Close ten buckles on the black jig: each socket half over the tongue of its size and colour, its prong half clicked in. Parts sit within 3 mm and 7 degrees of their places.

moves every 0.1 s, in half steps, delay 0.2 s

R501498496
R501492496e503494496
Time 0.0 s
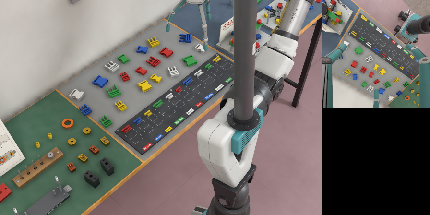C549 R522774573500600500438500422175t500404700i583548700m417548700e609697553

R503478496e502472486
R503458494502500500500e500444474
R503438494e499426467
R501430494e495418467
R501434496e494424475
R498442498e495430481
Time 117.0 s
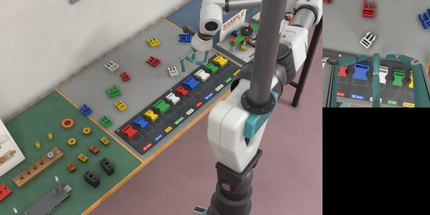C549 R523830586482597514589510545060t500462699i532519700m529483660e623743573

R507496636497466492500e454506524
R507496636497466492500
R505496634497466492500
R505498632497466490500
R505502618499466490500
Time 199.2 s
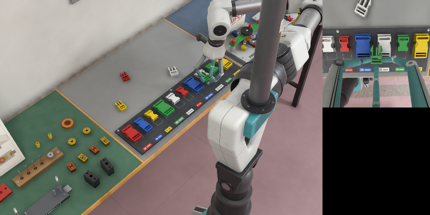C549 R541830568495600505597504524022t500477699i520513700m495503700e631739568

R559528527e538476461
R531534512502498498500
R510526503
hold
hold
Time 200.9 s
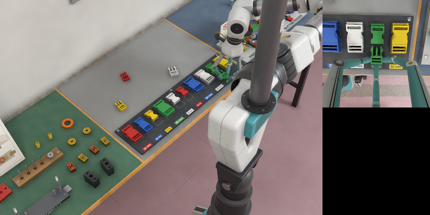C549 R557837577495600505596503527022t500477699i519513700m494503700e642732558

R489498508
R489498508
R489498508
R489498508
R489498508
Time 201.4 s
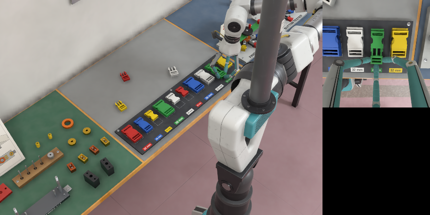C549 R555837579495600505596503527022t500477699i519513700m494503700e641733560

R489498508
R489498508
R489498508
R489498508
R491498509
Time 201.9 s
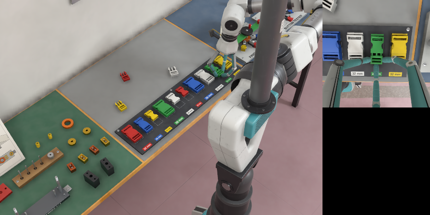C549 R553837581495600505596503527022t500477699i519513700m494503700e639735562

R489498508
R489498508
R486498510
R500498498500500500500t500500501i500496500m501499499
Ri502493499m503498498
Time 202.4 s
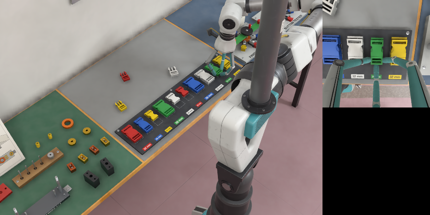C549 R551837583496600504596503527022t500478699i519514700m493504700e637736563

Ri503489499m505496497
Rt500502501i502487499m506496497
Rt500504500i501486499
R496498497t500507499i498486499m506497499
R496498497502500502500
R497498495
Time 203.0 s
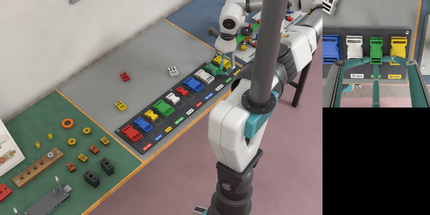C549 R552837583496600504596503527024t500475701i522510700m495502699e637736563

R501498492
R501498492
hold
hold
hold
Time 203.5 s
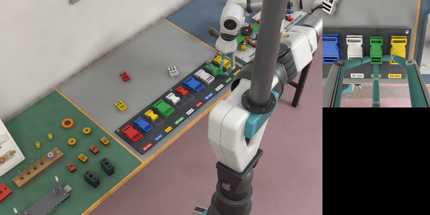C549 R552837582495600505596504527023t500475701i524510701m496501699e638735563

Rt500491500i503502500m497503501
Rt500487500i505503500m495505501
Rt500487499i506503500m493506501
R501498496t500497500i502502500m498501500
Rt500501500i498500500m502498499
Rt500503501i497499500m505495499
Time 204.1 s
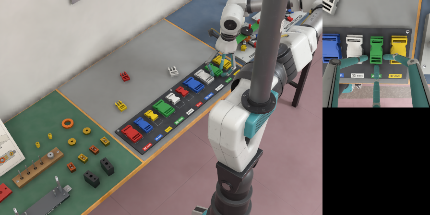C549 R552837582495600505596504527038t500466700i529512701m492506700e638735563

Rt500505501i497498500m503497500
Ri498499499m501499500
Rt500502499i499501499m499501500
Ri500502499
hold
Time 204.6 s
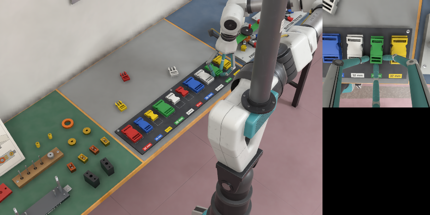C549 R552837582495600505596504527029t500472701i525512700m495503699e638735562

hold
Ri500501499
Rt500500499
R501490496
R503476492500502500500i500501500
R489464492500508500500
R462456495500518500500
R428462498500526500500
R397476501500530500500
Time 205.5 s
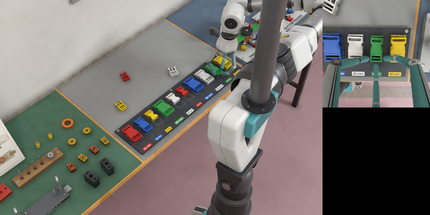C549 R552835582495600505597504526030t500471699i525514699m494503699e639734562

R379488501500532500500
R368494501502532500500
R368496501502532500500
R369496499502532500500
R379500501500532500500e380538545
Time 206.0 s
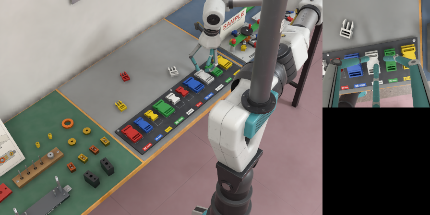C549 R533830582496600505600504506030t500471699i525514699m494503699e624743573

R391504499500534500500e392530535
R415512500500530500500e414522524
R442516498502526500500e439520514
R466516497502518500500e469518506
R484510498e486508502
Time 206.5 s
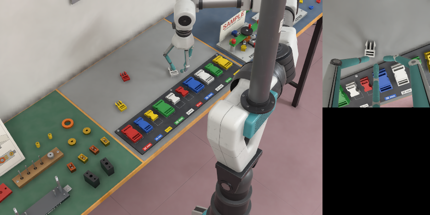C549 R510831582498600506599503484030t500471699i525514699m494503699e600751582

Re498504500
hold
hold
R501498496
hold
R501506496
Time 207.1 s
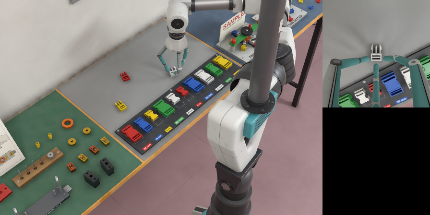C549 R505834583498600507597503476030t500471699i525514699m494503699e595753583

R500514498
R500522498
R500522498
R501520496
R501516496
hold
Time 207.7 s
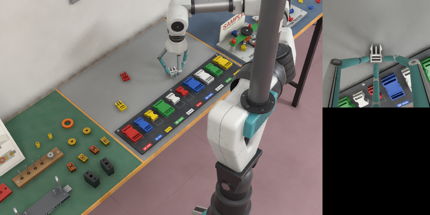C549 R505837583498600507597503476030t500471699i525514699m494503699e595754583

hold
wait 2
Rt500506500i494497500
hold
hold
Rt500504500i496497500
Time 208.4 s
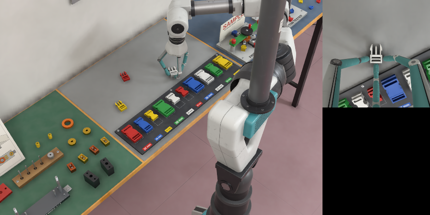C549 R505839583498600507597503476028t500473699i524514699m494503699e595755583

Rt500506500i494494500
Rt500507500i493492500
Rt500508499i492490499
Rt500509498i491488497
Rt500510497i490487495
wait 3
R500482498
R501464492500496500500
R507448467500486500500
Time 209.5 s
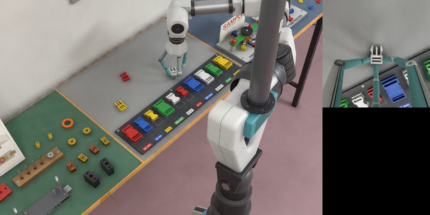C549 R505839583498600507597503476022t500477700i520513700m494503699e595755583

R513446435500476500500
R522460400500470500500
R529476379500468500500
R532490363500468500500
R533496357500466500500
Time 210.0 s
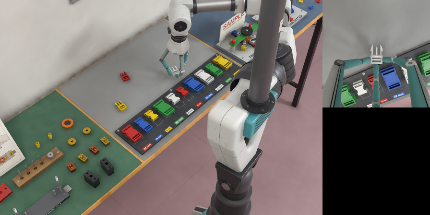C549 R507831575497600507599504486022t500477700i520513700m494503699e596753583

R533498357500466500500
R532498361498466500500
R530508377498466500500
R525518396498468498500e477516503
R518530432500476498500
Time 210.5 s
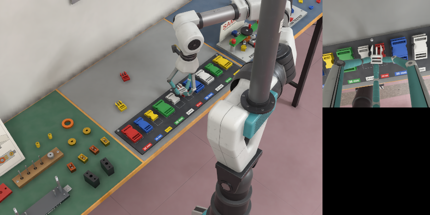C549 R513830548495600507599504509022t500477700i520513700m494503699e596754583

R509534463500484498500
R502526484
R501514494
hold
hold
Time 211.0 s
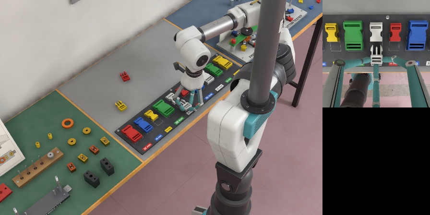C549 R517836534495600506597503525022t500477700i520513700m494503699e591758583

hold
hold
R498502498500500502500
R498504500
R495504503
R493502505
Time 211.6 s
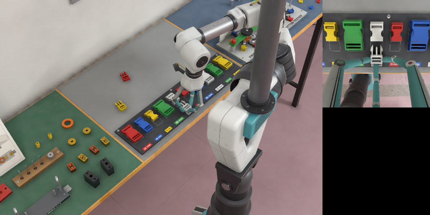C549 R517837534495600505597504526022t500477700i520513700m494503699e591758583

R491500507
R489500508
R489500508
R489500508
R489500508
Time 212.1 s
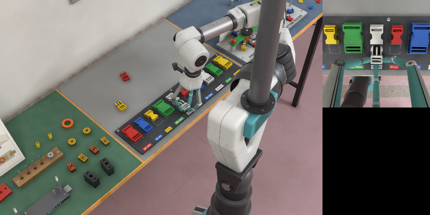C549 R515837536495600505597504526022t500478700i520513700m494503699e591758583

R489500508
R488500510
R488500510
R488500510
R489500508
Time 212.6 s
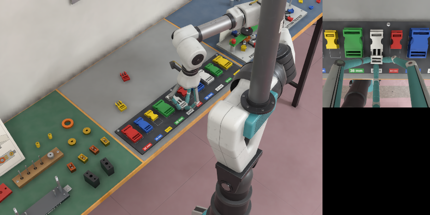C549 R513837538495600505597504526022t500478700i519513700m494503699e591758583

R489500508
R489500508
R489498508
R489498508
R487500508
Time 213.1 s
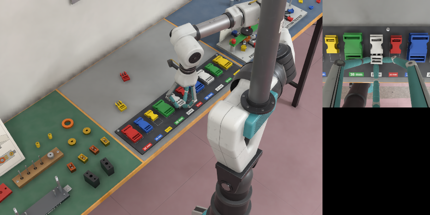C549 R511837540495600505597504526022t500478700i519513700m494503699e590758583

R487500508
R486500510t500500499i500496499
R500498498i500493498m501500500
Ri501489498m503499500
Ri502486498m506497500
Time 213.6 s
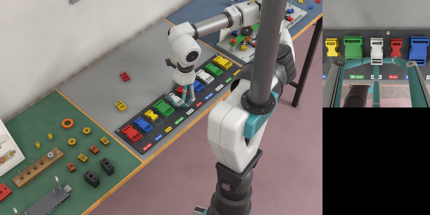C549 R510837542495600505597504526024t500477700i519515700m492504700e589759583

R501498494t500504499i500485498m506497499
Rt500507499i498486498m506497499
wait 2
R501498494
R503498490
hold
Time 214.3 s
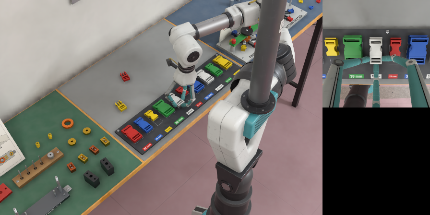C549 R510837541495600505597504525024t500475700i522510700m495502701e590759583

hold
Rt500506499i492504499m496503498
Rt500509498i488506498m492505498
Rt500511498i485507498m492505498
Rt500511497i486501497m498501500
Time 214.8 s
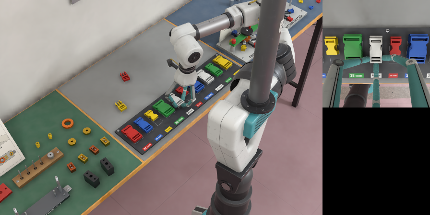C549 R511837541494600505597504525023t500475700i523510700m497502700e590759583

Rt500494499i496502498m503498501
Rt500489499i504497499
Rt500487500i511493500m503498501
Ri512495501
Rt500500501i506499501
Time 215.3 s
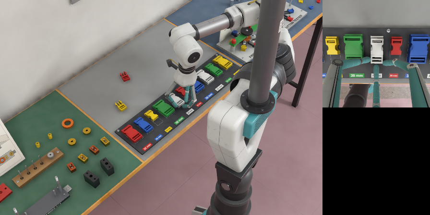C549 R511837540494600505597504526026t500473699i514519698m493504699e590759583

Rt500505501i501501501
Rt500507501
Rt500503500
hold
Rt500499500
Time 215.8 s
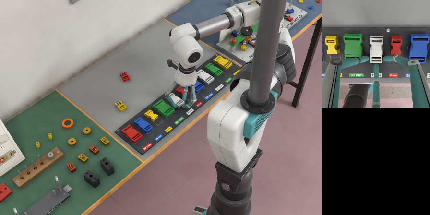C549 R511837540494600505597504526030t500471700i525515700m494503700e590759583

Rt500499500i501500500
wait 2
R501482494
R497466492
R467456491500504500500
R428458492500506500500
R388472492500508498500
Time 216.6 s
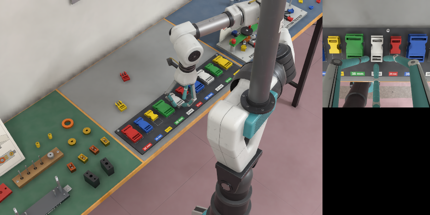C549 R511834540494600505597504526030t500471700i525514700m494503700e590758583

R364484493502508498500
R354494491502508498500
R352496491502508500500
R352498493500508502500
R353498493500508502500e379504472
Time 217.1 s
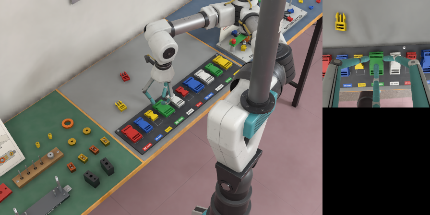C549 R488830539496600505598503520030t500471700i525514700m494503700e567761583

R366502493500508502500
R384506493502508500500
R412514493502508502500
R442520496502506502500
R468516497
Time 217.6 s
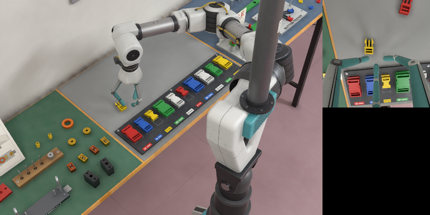C549 R460831538497600505599502515030t500471700i525514700m494503700e542763577

hold
R496502497
hold
hold
hold
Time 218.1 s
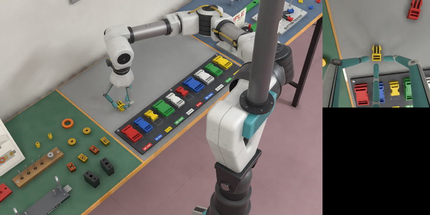C549 R454834538496600506599503513030t500471700i525514700m494503700e536764574

R502506498500502500500
R502514498
R502522498
R502522498
R500520498
R500514498
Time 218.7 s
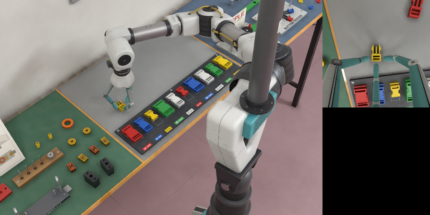C549 R454836538496600506599503512030t500471700i525514700m494503700e536765574

R500508498
hold
hold
hold
Rt500509500i492495500
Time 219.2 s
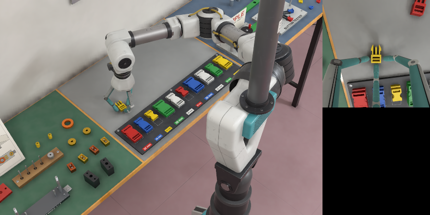C549 R455839538496600506599503512030t500471700i525514700m494503700e537766574

hold
hold
Rt500503500i497498500
Rt500504499i495497499
Rt500506499i493495498
Rt500506498i492494497
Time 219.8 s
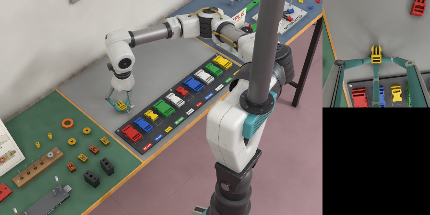C549 R455839538496600506599503512021t500479700i519512700m494503700e537766574

Rt500507498i492492496
Ri493489495
hold
hold
hold
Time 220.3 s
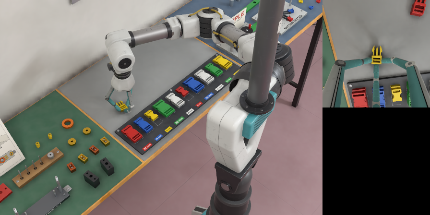C549 R455839538496600506599503512019t500480700i517512699m494503700e537766574

R500482498
R505464495
R525448483500496500500
R549446467500492500500
R580460449500488500500
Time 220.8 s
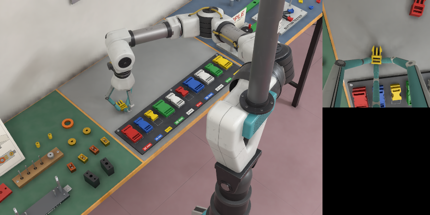C549 R455837538496600506599503512019t500480700i517511698m494503700e537765574

R602476436500486498500
R615490428500486498500
R620496424500488498500
R620498424500488498500
R618498426498488500500
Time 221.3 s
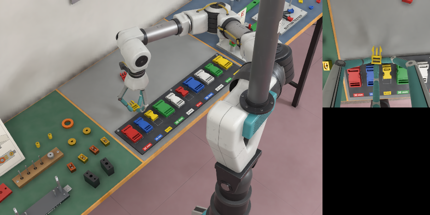C549 R470830529495600506598504519019t500480700i517511698m494503700e544763578

R604508434498486498500
R587520446498488498500
R553530465500490498500
R527534480
R509526491
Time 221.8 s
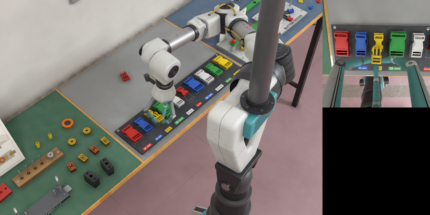C549 R492831515495600505596504528019t500480700i517511698m494503700e552766579

hold
hold
hold
hold
R500500498
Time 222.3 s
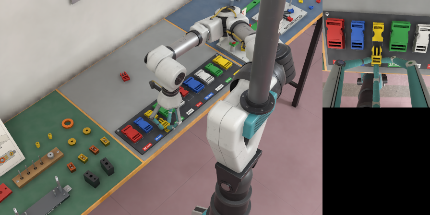C549 R496836513495600505595503530019t500480700i517511698m494503700e554769579

R498504500
R498508502
R495506503
R493502505
R491500507
R489498508
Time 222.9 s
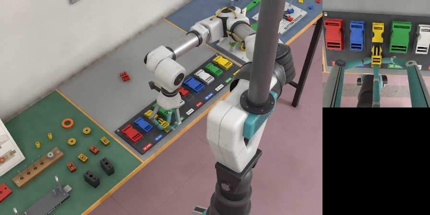C549 R495837514495600505595503530019t500480700i517512698m494503700e554769579

R488498510
R489498508
R489500508
R489500508
R489500508
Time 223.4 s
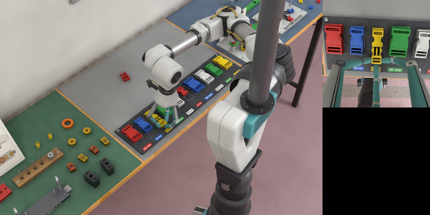C549 R493837516495600505595503530019t500480700i517512698m494503700e554769579

R489498508
R489498508
R489498508
R489500508
R489500508
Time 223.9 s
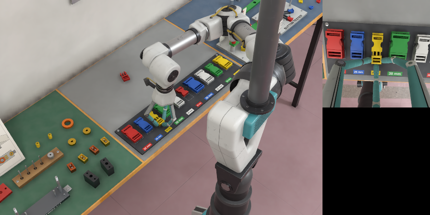C549 R491837518495600505595503530019t500480700i517512698m494503700e554768579

R489498508
R489498508
R489498508
R488500510
R486500512
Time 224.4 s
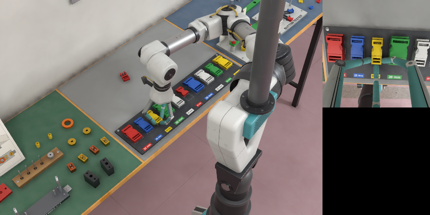C549 R489837520495600505595503530019t500480700i516512698m494503700e554768579

R501498496
R503498494t500500501i505494503m504498499
Ri507490503m507497498
Rt500501500i507487503m508496498
Rt500503498i503488501m508496497
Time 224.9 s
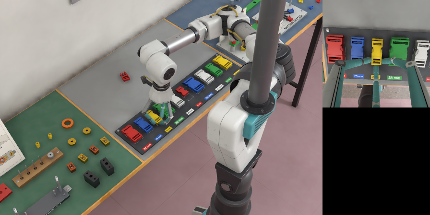C549 R488837520495600505595503530021t500479700i518512700m493504700e554768579

Rt500505497i497489498m508497497
R498500498t500507497i493491496
R503500494
R505500493
Rt500503501i492503497m499501500
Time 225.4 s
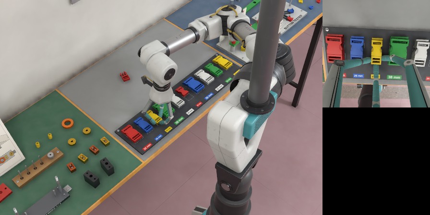C549 R489837520495600505595503530021t500479699i522508701m495502700e554768579

Rt500504501i489505496m498502500
R501498494500500500500t500506501i486506495m497503500
Rt500507500i489501496m498501500
Rt500507498i494495498m500499500
Rt500495499i501501499
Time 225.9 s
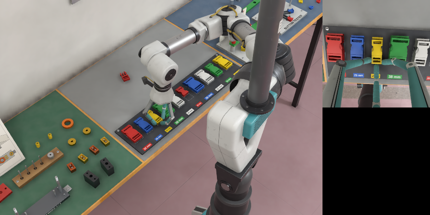C549 R489837520495600505595503530020t500480701i512516698m493505699e554768579

Rt500490498i507504499m502499500
Rt500490498i510506498
Rt500490500i509503501
Rt500498501i504497502
Rt500502501i501493503
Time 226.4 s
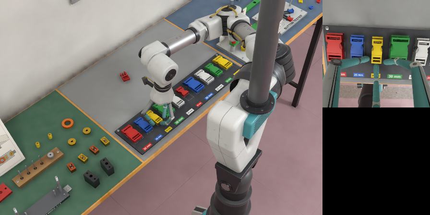C549 R489837520495600505595503530030t500470699i519521696m495503699e554768579

Rt500504501i500494503
Ri500498501
hold
Rt500501499i501500500
Ri501499500
hold
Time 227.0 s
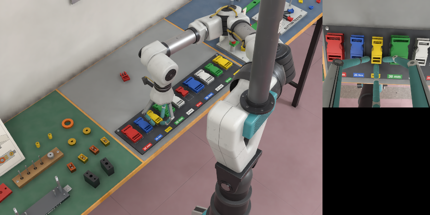C549 R489837520495600505595503530027t500474700i522514699m495503699e554768579

hold
R503482496500502500500
R502466500
R486454524500508500500
R467456558500512500500
R447470589500518500500
R435484612500520500500
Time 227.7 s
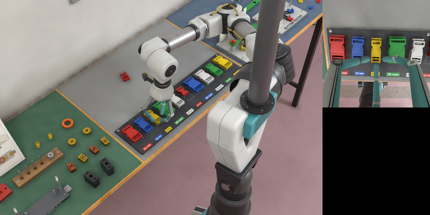C549 R488833521495600505596503528027t500474699i523514699m495503699e554766580

R430492621502520500500
R429496625502518500500
R428498625502518500500
R428498625502518502500
R428496625502520502500
